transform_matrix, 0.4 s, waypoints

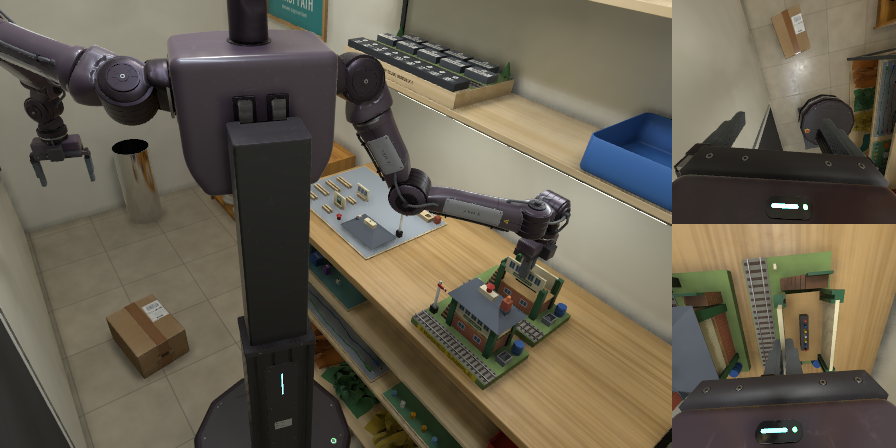R -135 -664 138, 1 0 -100, 32 -95 0, 4. L 436 461 243, 0 0 -100, 0 -100 0, 110. Base. Camera -838 134 941, 76 -28 -59, -31 -95 5
right matrix: 0.947 0.320 0.008 -0.135 0.320 -0.947 0.002 -0.664 0.008 0.001 -1.000 0.138; gripper: 0.004
left matrix: 1.000 -0.001 -0.002 0.436 -0.001 -1.000 -0.001 0.461 -0.002 0.001 -1.000 0.243; gripper: 0.110
base: 0.000 0.000 0.000

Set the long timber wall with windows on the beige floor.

right matrix: 0.948 0.319 0.007 -0.136 0.319 -0.948 0.000 -0.663 0.007 0.002 -1.000 0.108; gripper: 0.000
left matrix: 1.000 -0.001 -0.001 0.436 -0.001 -1.000 0.000 0.461 -0.001 0.000 -1.000 0.243
